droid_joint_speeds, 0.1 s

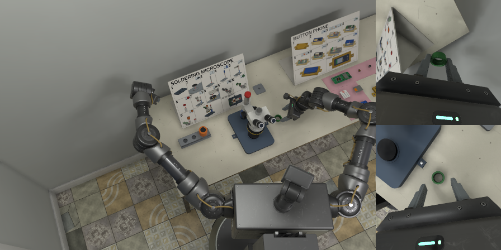R joints 107 27 -121 92 -42 17 -94, 602 -133 64, 11 39 -91, 96 -26 0, 60. L joints 116 49 -125 53 -63 33 -110, 657 550 170, 36 -20 -91, 51 86 1, 37. Torso joints 595. Base. Camera -236 277 1704, 43 6 -90, 1 -100 -6

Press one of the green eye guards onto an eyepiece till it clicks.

[0.02, 0.00, 0.01, 0.01, -0.01, 0.01, 0.01, 0.46, 0.67, 0.16, -0.10, 0.81, -0.25, -0.15, 0.18, 0.77, -0.011, 0.000, 0.000, 0.00]
